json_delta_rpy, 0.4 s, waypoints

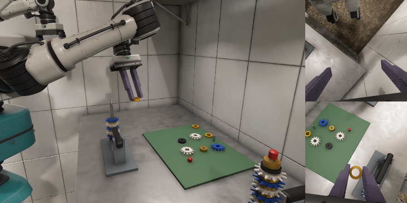R 407 -341 1073, -17 -39 -91, -91 42 -1, 31. L 427 107 1200, 0 0 -100, 0 100 0, 128. Base. Camera -247 -697 1272, 88 38 -29, 39 -92 -1

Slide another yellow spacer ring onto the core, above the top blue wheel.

{"right": {"position": {"x": -33.6, "y": 96.0, "z": 17.9}, "rotation": {"roll": 0.4, "pitch": 0.3, "yaw": -0.2}, "grip": 0.23}, "left": {"position": {"x": 0.0, "y": 0.1, "z": 0.0}, "rotation": {"roll": -0.1, "pitch": 0.0, "yaw": 0.0}}}
